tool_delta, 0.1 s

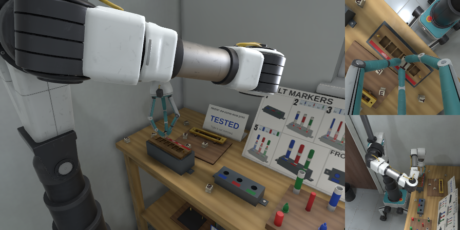R -47 443 695, 4 98 -18, -87 13 48, 14, tips 0 -9 197, 14 4 198, -14 6 198. Camera 568, -2 47 88, 100 5 0

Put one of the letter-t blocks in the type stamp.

R499494508501502518486t500502500i488497496m513496496
